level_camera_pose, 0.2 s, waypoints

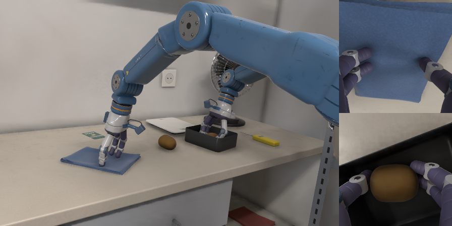R 182 342 1181, -29 94 -17, -49 1 87, 54, tips 0 -40 146, 12 28 146, -12 35 146. L -153 352 938, -19 98 9, -27 3 -96, 66, tips 0 42 146, 12 -41 147, -12 -41 146. Camera 372, 2 21 98, 100 -8 0
R546586545471594483451501587054t500500500i500500500m500500500 L462588484481598509473503404066t500500500i500500500m500500500

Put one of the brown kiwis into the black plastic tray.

R545586546471594483451501587040t500508499i500494499m500493499 L462589484481598509473504404068t500502501i500497500
